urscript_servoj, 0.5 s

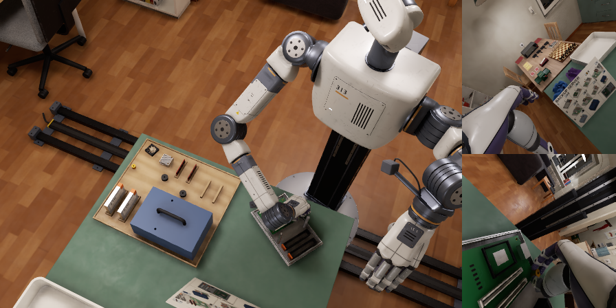R joints 45 17 -86 84 93 -86 -130, 301 8 36, -12 29 -95, -99 -13 8, 7, tips 14 35 124, 24 57 125, 6 57 125, -10 40 63, -21 39 57. L joints 109 54 -66 104 82 -101 47, 523 259 602, 0 0 -100, -100 0 0, 96, tips 15 12 123, 21 -106 124, 4 -106 125, -13 -107 122, -28 -104 102. Torso joints 783. Base. Camera 954 171 1487, -42 -30 -86, -62 79 3
servoj([0.7903, 0.3017, -1.4952, 1.4676, 1.6169, -1.4980, -2.2644]) # right
rq_move(238) # right
set_thumb([0.014, 0.035, 0.124]) # right
set_index([0.024, 0.057, 0.125]) # right
set_middle([0.006, 0.057, 0.125]) # right
set_ring([-0.010, 0.040, 0.063]) # right
set_little([-0.021, 0.039, 0.057]) # right
servoj([1.9002, 0.9419, -1.1476, 1.8092, 1.4278, -1.7712, 0.8146]) # left
rq_move(0) # left
set_thumb([0.015, 0.012, 0.123]) # left
set_index([0.021, -0.106, 0.124]) # left
set_middle([0.004, -0.106, 0.125]) # left
set_ring([-0.013, -0.107, 0.122]) # left
set_little([-0.028, -0.104, 0.102]) # left
set_torso([0.783])
set_base([0.000, 0.000, 0.0000])

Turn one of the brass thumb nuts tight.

servoj([0.6847, 0.4730, -1.4123, 1.6493, 1.5689, -1.2030, -1.9313]) # right
rq_move(255) # right
set_thumb([0.015, 0.039, 0.123]) # right
set_index([0.023, 0.055, 0.125]) # right
set_middle([0.006, 0.055, 0.125]) # right
set_ring([-0.010, 0.040, 0.061]) # right
set_little([-0.020, 0.039, 0.055]) # right
servoj([1.9003, 0.9414, -1.1481, 1.8104, 1.4273, -1.7719, 0.8156]) # left
set_base([0.000, 0.000, 0.0001])
